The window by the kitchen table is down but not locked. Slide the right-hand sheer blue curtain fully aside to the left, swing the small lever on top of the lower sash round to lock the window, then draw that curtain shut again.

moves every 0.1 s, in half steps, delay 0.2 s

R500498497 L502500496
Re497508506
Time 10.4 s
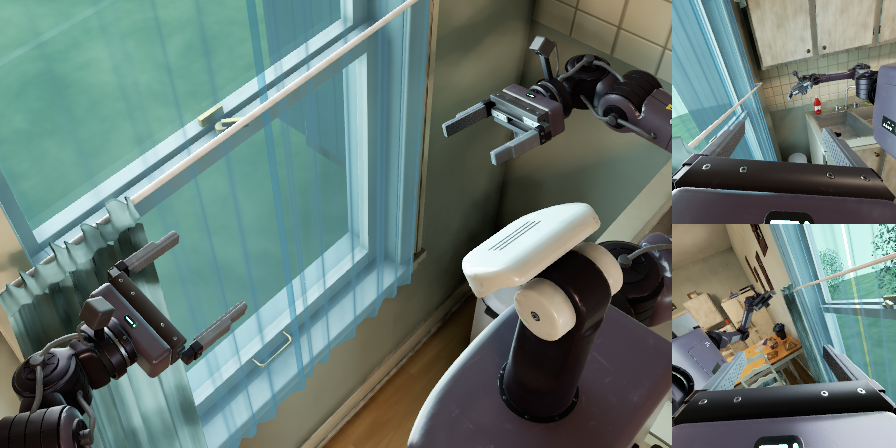C550 R541709464414507449454533582110e650707426 L456693398568507573569528433110e437733289

Re500522508 L500498497
Re498530510
Re495528510
Re494530511
Re492530512
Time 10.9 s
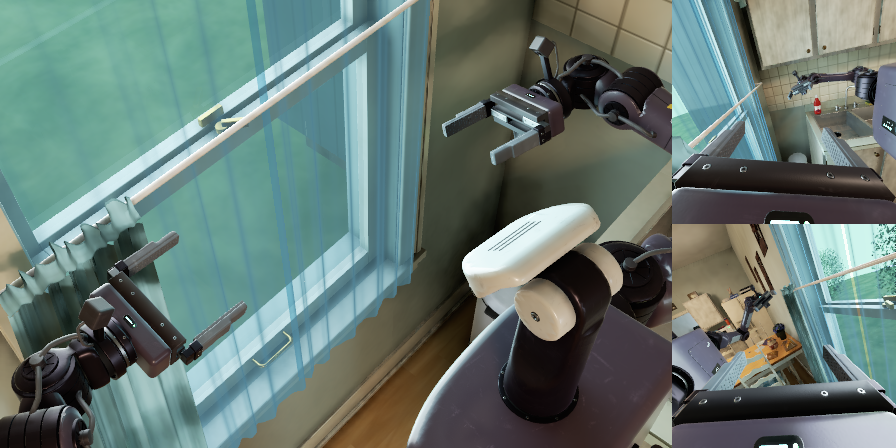C550 R541709464414507449454533582110e650713427 L456693398568507573569528433110e437733289

Re491530514
Re489530515
Re488530516
Re486528515
Re486526515
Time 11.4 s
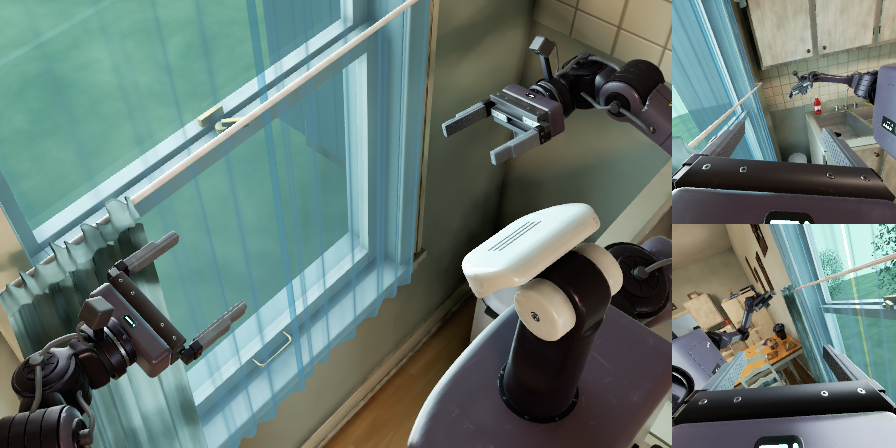C550 R541709464414507449454533582110e647721430 L456693398568507573569528433110e437733289

Re485526516
Re484526518
Re482526519
Re481526517
Re479526519
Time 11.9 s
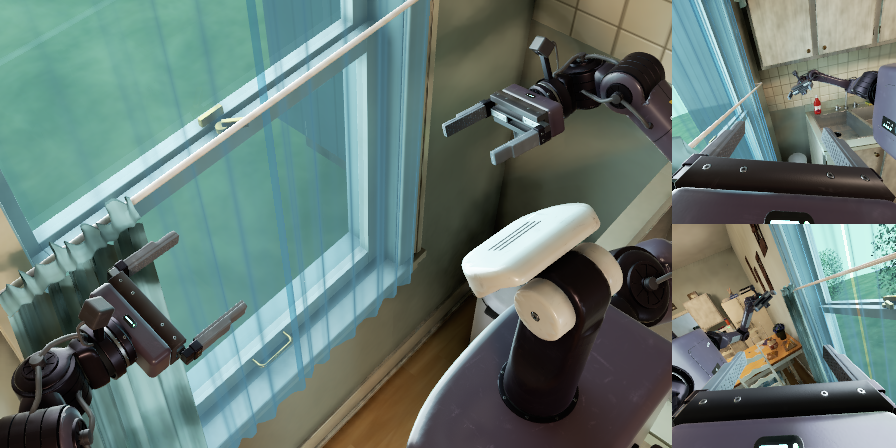C550 R541709464414507449454533582110e644729433 L456693398568507573569528433110e437733289

Re479526519
Re478526517
R503502500501500499460e479518519
R503518519506500497460e495484515
R502538544510500496460e509446516
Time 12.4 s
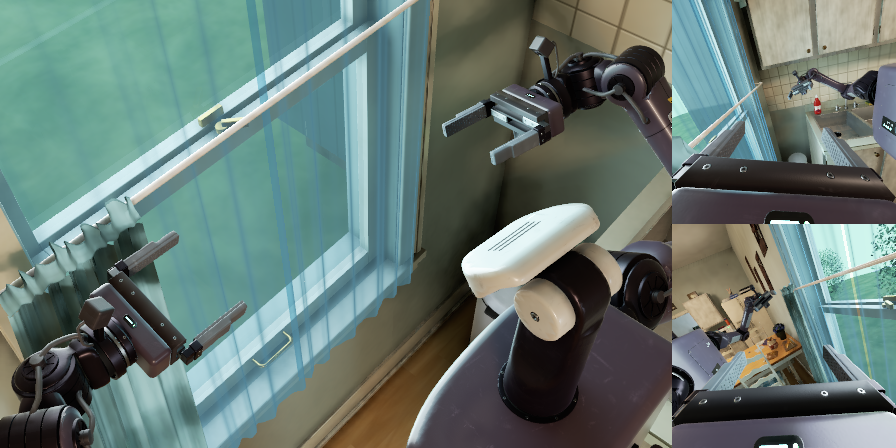C550 R541709464414507449454533583110e638736438 L456693398568507573569528433110e437733289

R504552564514500495460e509422525
R503562575517502492460e498420537
R502566579520502493460
R503568581520502493466
R503566581519502494500
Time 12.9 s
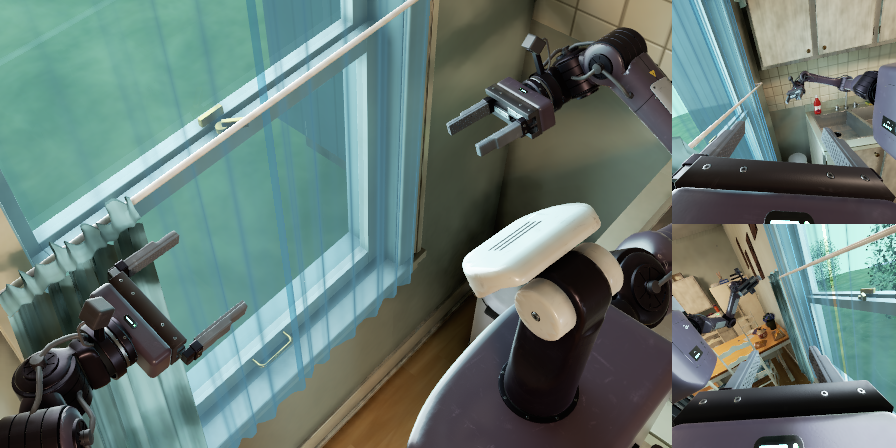C550 R541724482414518452456524587070e638719445 L456693398568507573569528433110e437733289

R503566581517502492500
R503564581522502491500
R503560584526502490500e425458554
R503552587527502489500e427450547
R505540587532502488500e436452533
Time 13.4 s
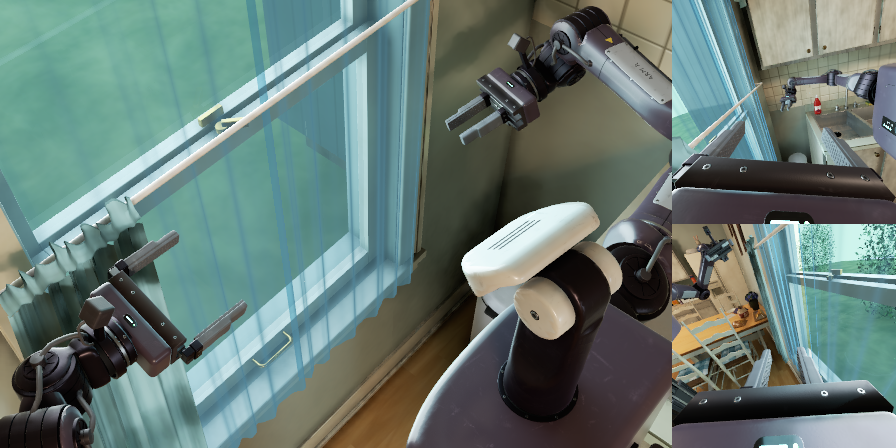C550 R542742506416533458458510590036e622706460 L456693399568507573569528433110e437733289

R507528580535504488500
R506520573536504486500
R506514567533504486500
R505510565533504486500
R502510565535504488500
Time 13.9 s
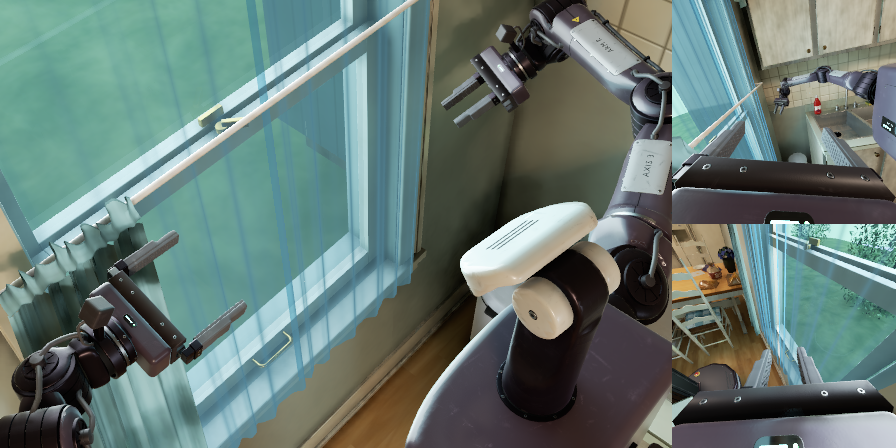C550 R543751528420554473460487591036e609698467 L456693398568507573569528433110e437733289

R502508565535502488500
R504510564533502486500
R504510564533504486500
R502510565533504489500
R499510565533504489500
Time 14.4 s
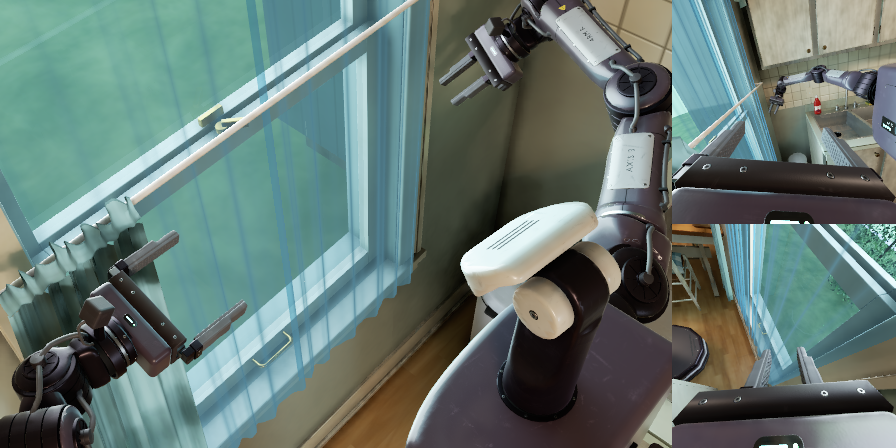C550 R544755547428569494459464584036e601696469 L456693399568507573569528433110e437733289

R491520559530504489500
R478530550526502490500
R469534531516502494500
R464534511
R469528498503500500500
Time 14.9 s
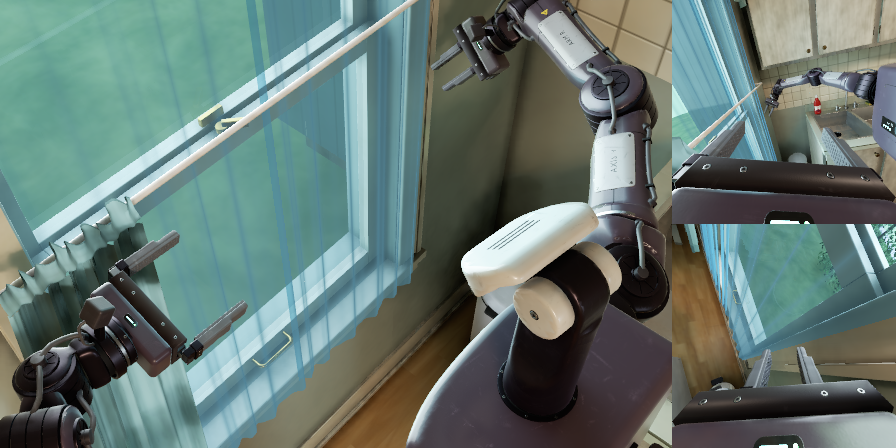C550 R540762562434574512456449574036e594700471 L456693399568507573569528433110e437733289

R476520495
R489510494
R497502494
hold
hold
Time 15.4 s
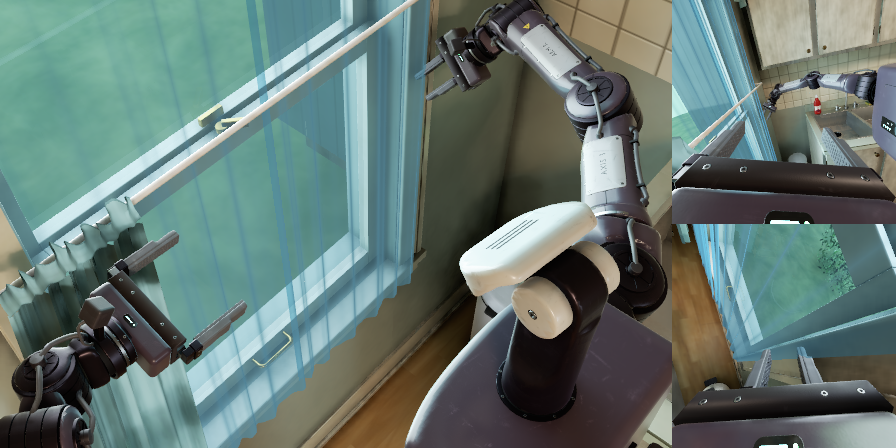C550 R535767563434574513456448573036e591703472 L456693398568507573569528433110e437733289

hold
hold
R500496494
R500494492
R502494490
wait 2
L502500496
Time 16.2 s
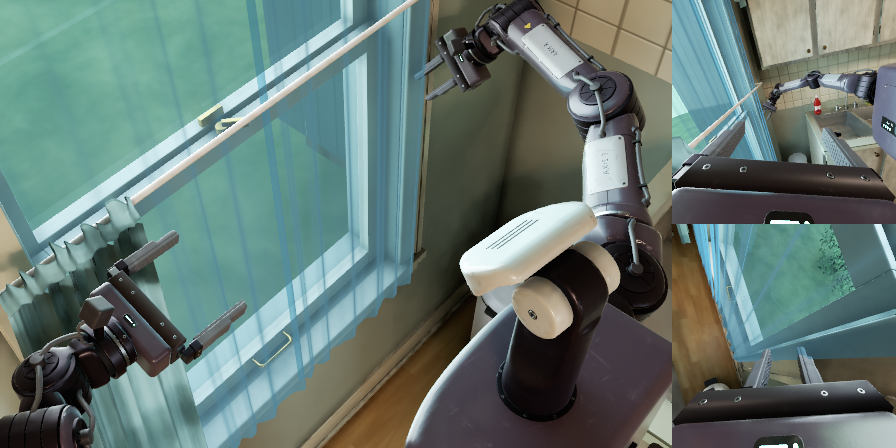C550 R535766562434574513456448573036e593702472 L456693399568507573569528433110e437733289

R499498496500500500464
hold
R500496494
hold
hold
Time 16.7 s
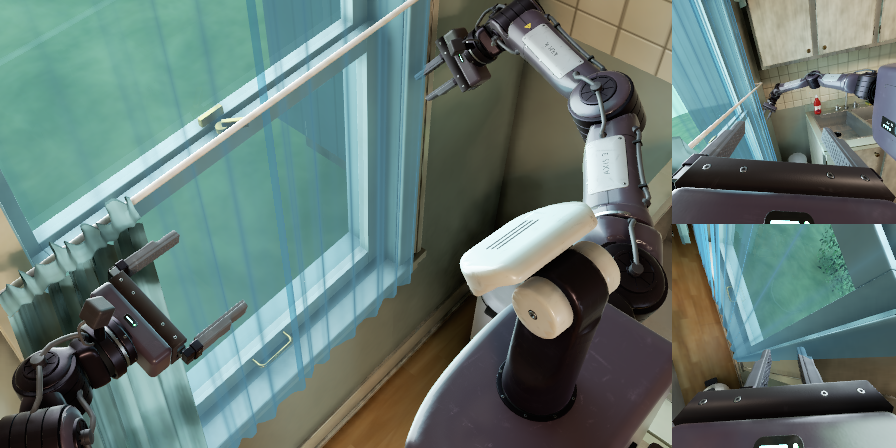C550 R534766562434574513456448573029e592702472 L456693399568507573569528433110e437733289

hold
R500500492
R484500474
R464500451
R448500434
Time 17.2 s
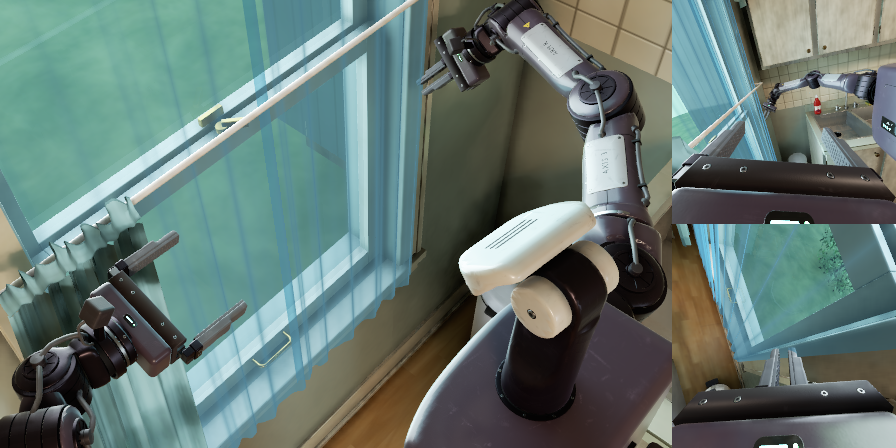C550 R532766560434574513456449574011e594702472 L456693399568507573569528433110e437733289

R439500423
R435500419
R434500417
R434500417
R434500417
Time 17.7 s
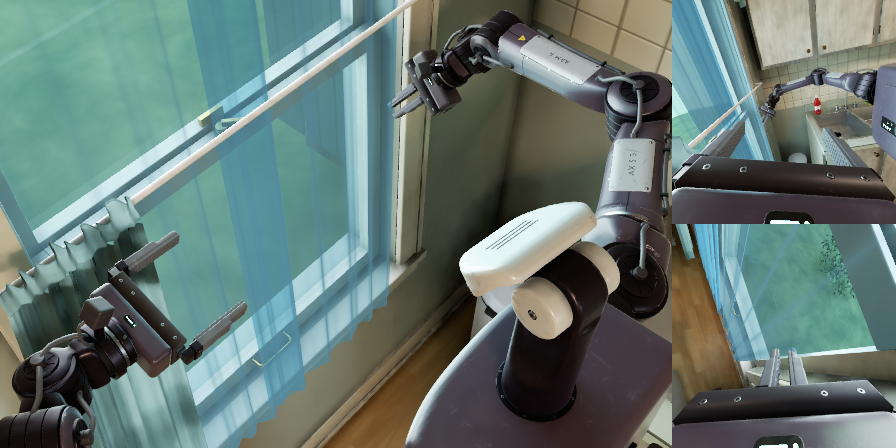C550 R515766542434574513457449574011e604701469 L456693398568507573569528433110e437733289

R434500417
R434500417
R434500417
R434500417
R434500417
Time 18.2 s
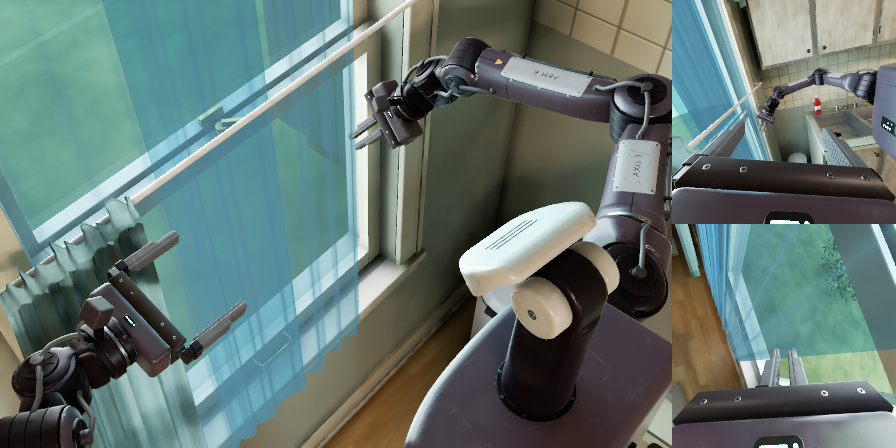C550 R496766521434574513457449574011e604701469 L456693399568507573569528433110e437733289

R434500417e463488509
R434500417
R435500419
R442500423
R451500434
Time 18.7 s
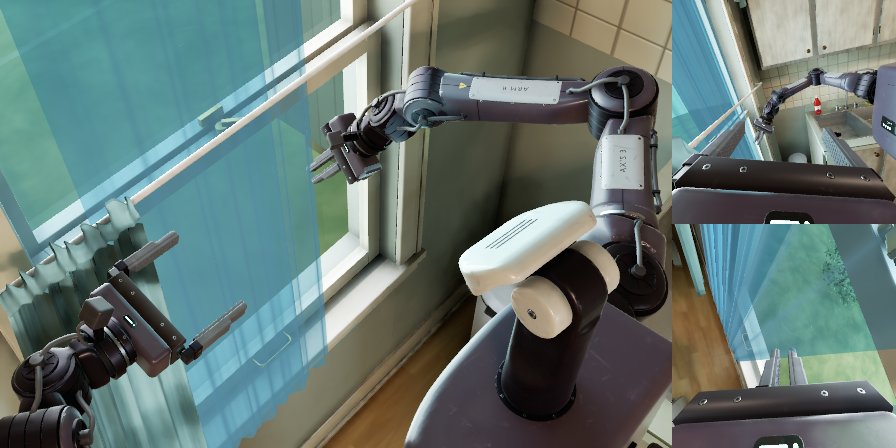C550 R477766501434574513457449574011e594699471 L456693398568507573569528433110e437733288

R464500449
R479500465
R493500480
hold
R498500483
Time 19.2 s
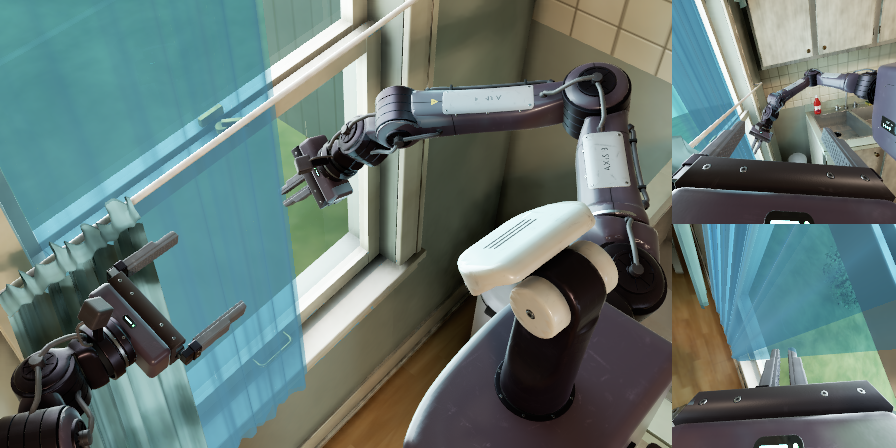C550 R469766492435575514457449575011e587698472 L456693399568507573569528433110e437733288

R495500483
R495500483503498500533
R498500483
hold
R495500483
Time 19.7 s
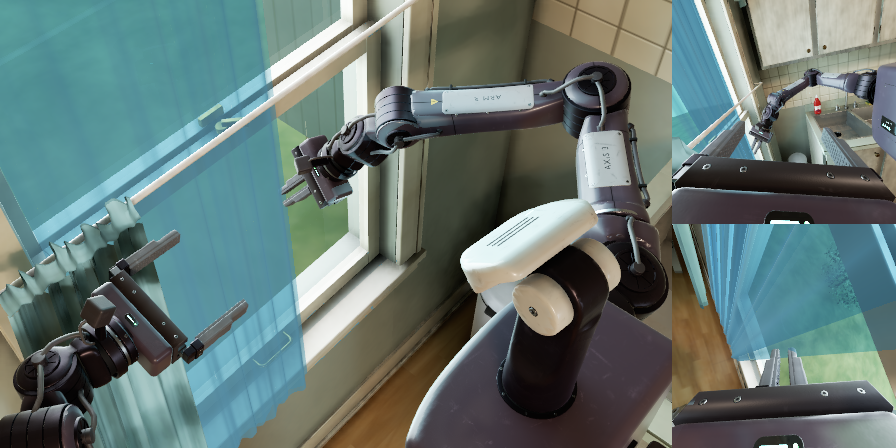C550 R469766492435575514458449575011e587698472 L456693399568507573569528433110e438733288

hold
hold
hold
R501500499
R503498500 L503500500
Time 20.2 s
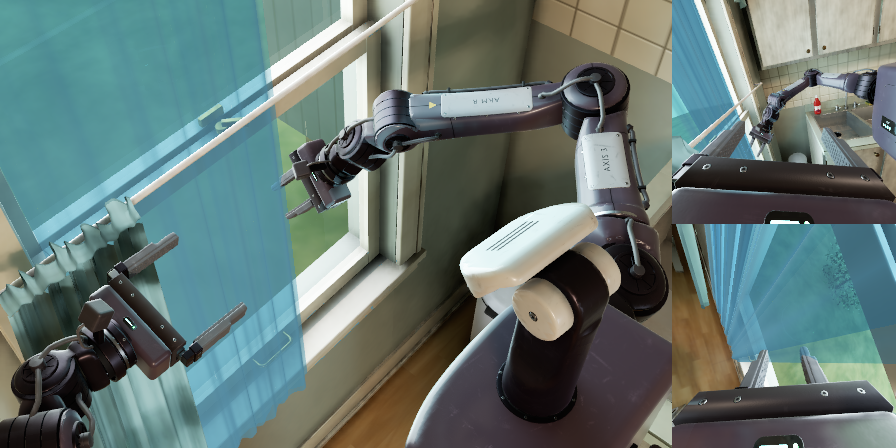C550 R468766489435574514457448574044e587698472 L455693398568507573569528433110e438733288

R515492516
R526482535500498503500
R523468541502492511500
R511456539506486522500
R498450534506484527500 L504498499
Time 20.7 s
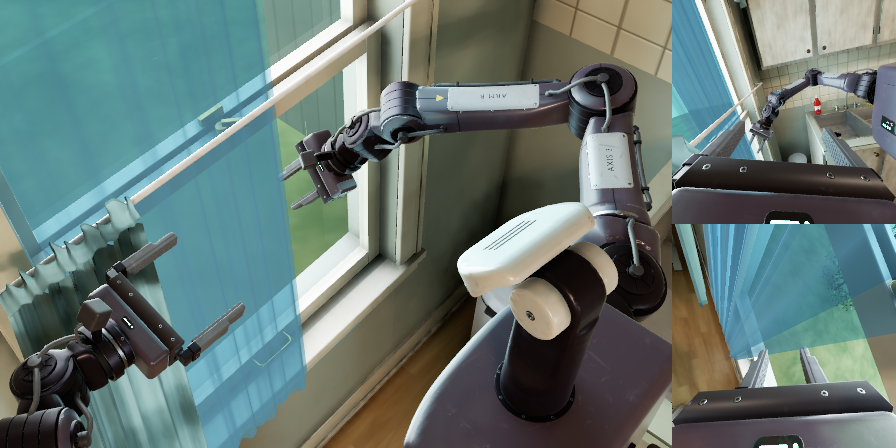C550 R471763496432572513457446572044e592699472 L455693398568507573569528433110e438733288

R490450528504482529500
R485450522507482529500 L501500499
R486450521507482529500e507506499
R489450521506482530500e503506500
R489448521506482530500
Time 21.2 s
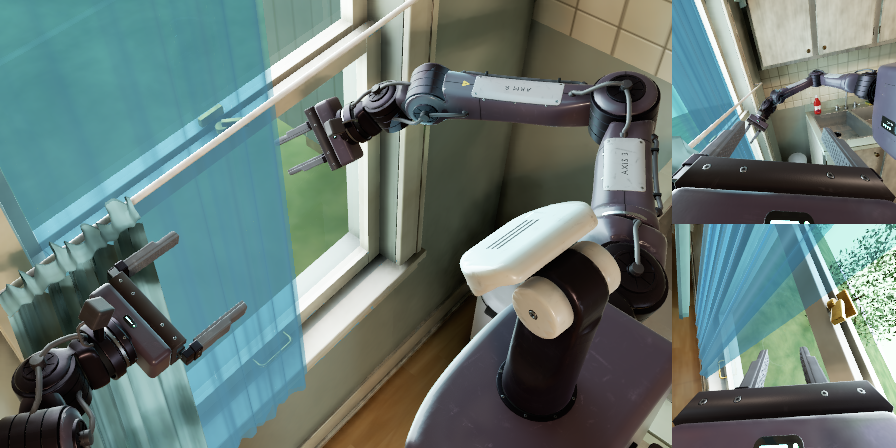C550 R468749504414551503461431562044e598702471 L456693398568507573569528433110e437733288

R490448519507482529500 L503498497
R490450519507484529500
R493458517506486524500
R495466512503488519500
R497478506502492511500
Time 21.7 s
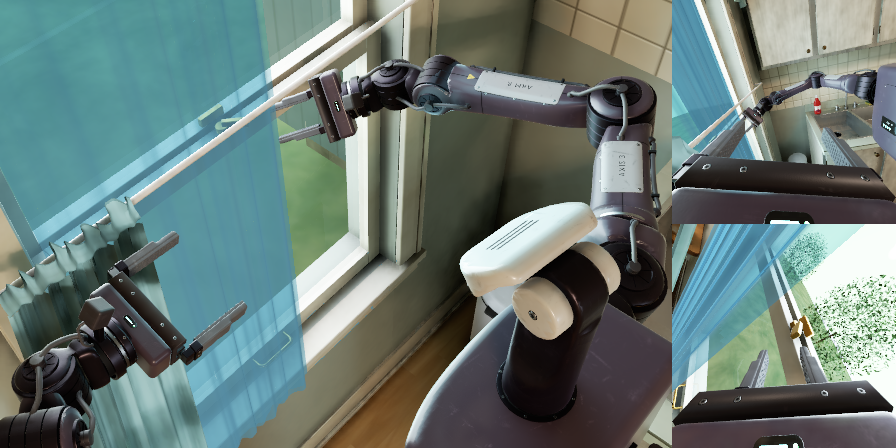C550 R465737510404527491472419552044e597705471 L456693398568507573569528433110e437733288

hold
hold
hold
hold
R501498499
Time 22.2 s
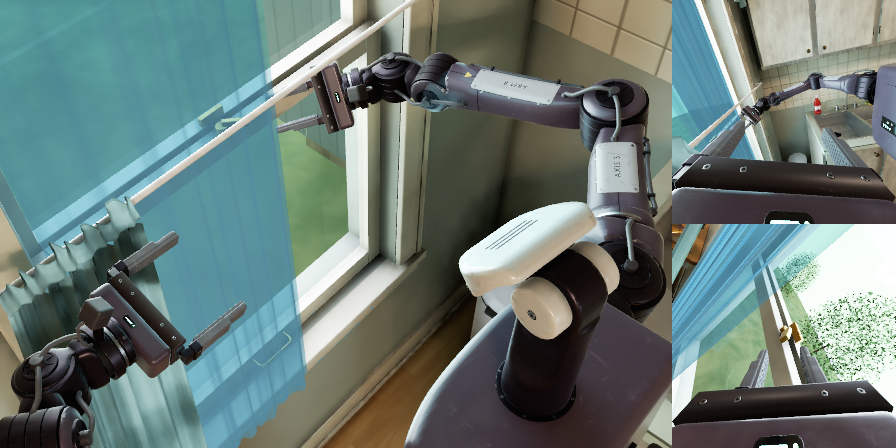C550 R465734511403523488474417550044e595706472 L456693398568507573569528433110e437733288

R503498500
hold
R501498499
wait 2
R493496504500500500460
R484494509500500500460
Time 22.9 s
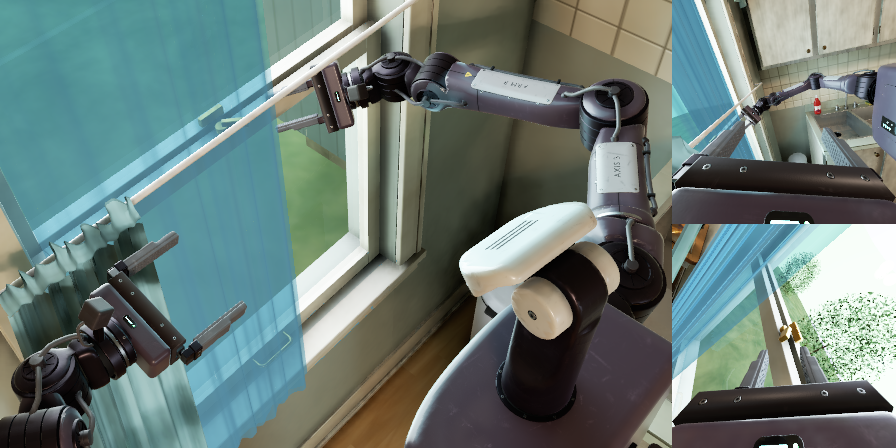C550 R465734511403523488474417550044e595706472 L456693398568507573569528433110e437733288

R477494510500500500460
R473496506
R470498500500502500471
R470500497
R472500493501500501500
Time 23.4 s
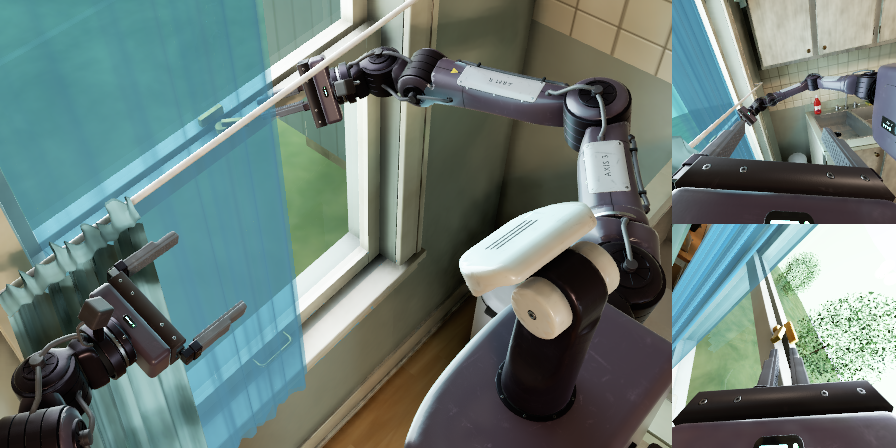C550 R458733513403523488474418550000e588706473 L455693398568507573569528433110e437733288

R474500486501496501500
R483502475500494500500
R495502461500490500500
R503502446500486500500
R507504427499482499500
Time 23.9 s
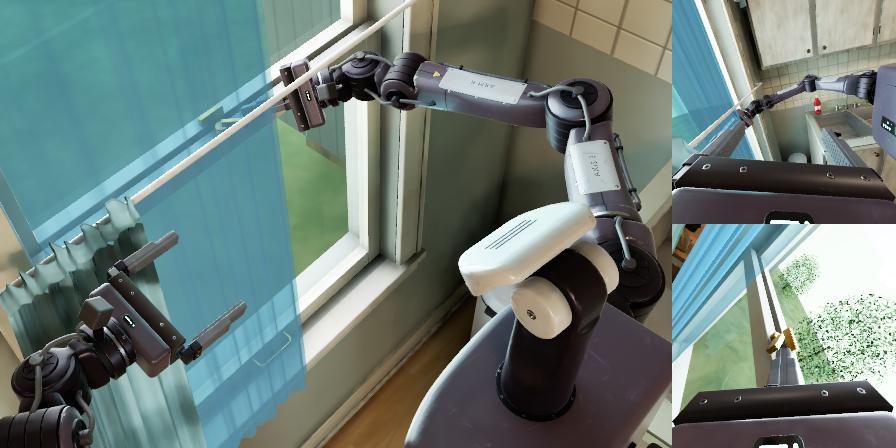C550 R453734511404522486474417549000e584706473 L455693399568507573569528433110e437733288

R506504417499478499500
R502506415500472497500 L505496482
R491506422499470496500
R476504438499472499500 L503498489
R457504461499474499500
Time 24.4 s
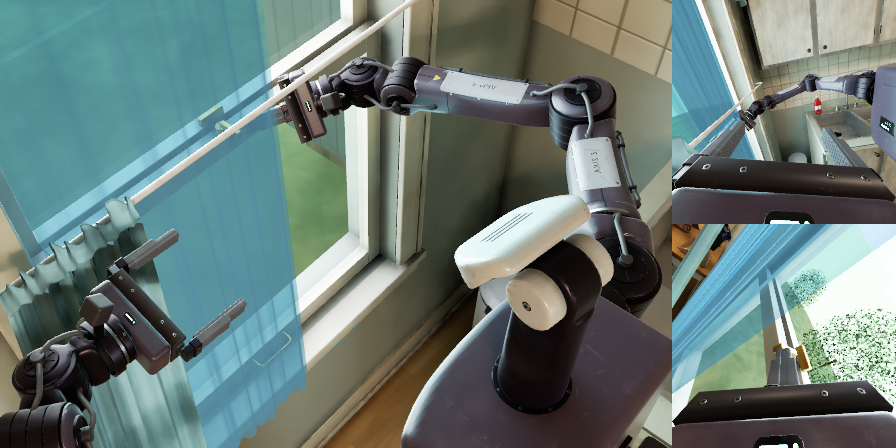C550 R453734499407522472467417545000e585706473 L457693399568507573569528433110e438733288

R445504466500476497500
R442504474501484499500
R443504484500492500500
R457504491500496500500
hold
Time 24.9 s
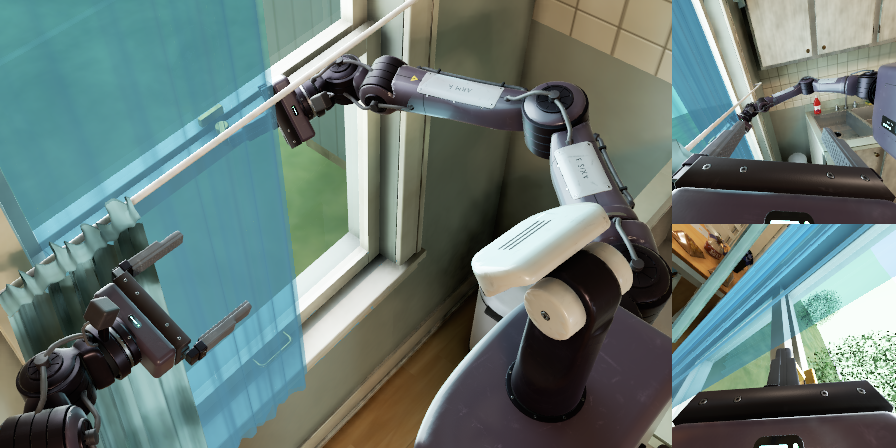C550 R446734494412522458460417540000e570707472 L456693398568507573569528433110e437733288

R476504495
R476504495
R482504498501504499540
R501506510502508496540
R527506527503514494540
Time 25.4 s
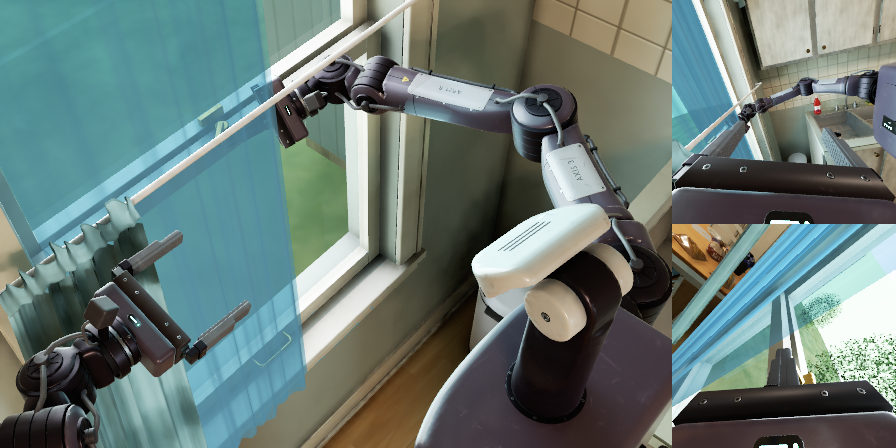C550 R445734494413522457460417539000e569707472 L457693398568507573569528433110e437733289

R556508547503522492540
R578504559503524492538
R581514540502524487500
R567524518500526482500 L514496495
R543532497497524479500
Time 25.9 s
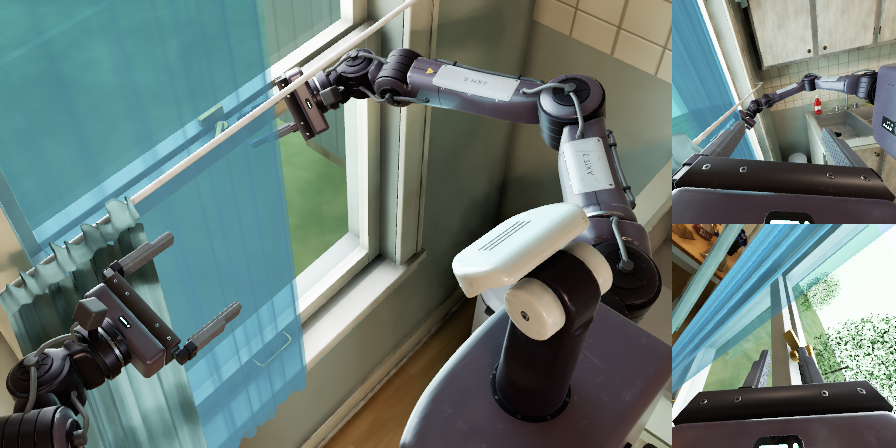C550 R458737505409530473460420545048e586703473 L455693399568507573569528433110e437733289

R519540485497524476500
R508546482497524476500
R509544483497522476500
R518544487497522476500
R522540486497524476500
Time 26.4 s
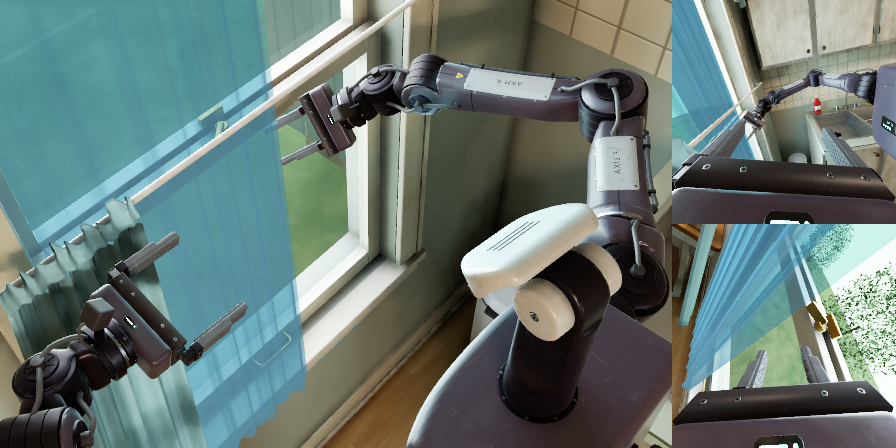C550 R465749502413549493456431557048e594700471 L455693398568507573569528433110e437733288

R523542484497524476500
R522540483496522477500e484484501
R519544483496522477500
R515540481497522476500
R502534469497516481500
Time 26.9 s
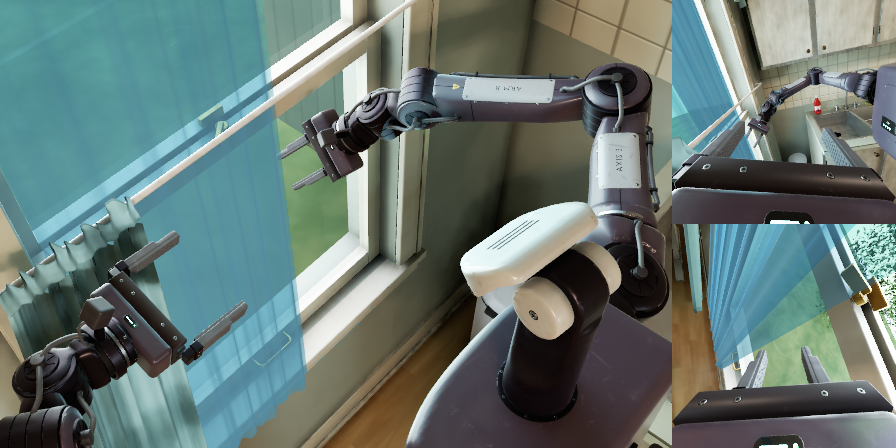C550 R471760499427567508455443569048e593697471 L456693398568507573569528433110e437733288

R488522463499510490500
R485514465
R486506472
R492500485500500500500
hold
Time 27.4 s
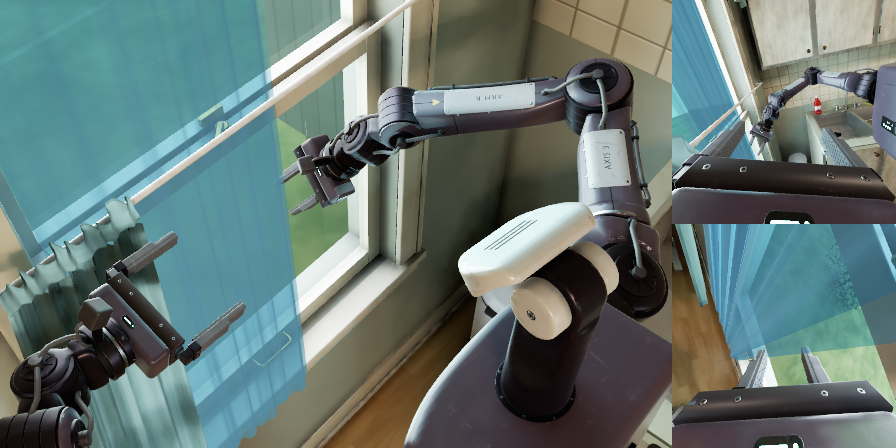C550 R468767491434574514456448573048e587696472 L455693398568507573569528433110e437733288

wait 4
R503498500
hold
hold
hold
R501498499500500500460
